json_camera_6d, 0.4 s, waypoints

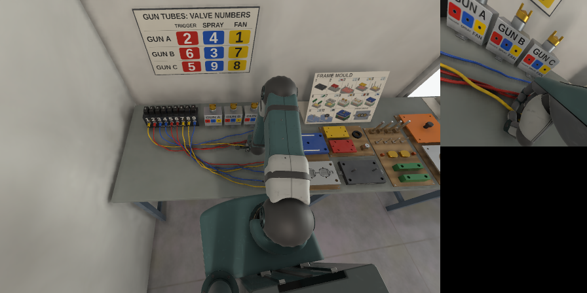R 158 6 1106, -12 49 86, 22 -84 50, 0, tips 18 37 106, 19 53 108, 6 45 64. Base. Head -10 59. Camera 948, 0 -51 -86
{"arm": {"position": [0.158, 0.006, 1.106], "rotation": [-0.968, -0.252, 0.009, 0.222, -0.835, 0.503], "gripper": 0.000, "thumb": [0.018, 0.037, 0.106], "index": [0.019, 0.053, 0.108], "middle": [0.006, 0.045, 0.064]}, "base": [0.000, 0.000, 0.000], "head": [-0.174, 1.030]}

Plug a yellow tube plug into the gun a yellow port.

{"arm": {"position": [0.158, 0.006, 1.106], "rotation": [-0.968, -0.251, 0.007, 0.220, -0.836, 0.503], "gripper": 0.000, "thumb": [0.018, 0.041, 0.104], "index": [0.020, 0.049, 0.105], "middle": [0.006, 0.044, 0.064]}, "base": [0.000, 0.000, 0.000], "head": [-0.174, 1.030]}
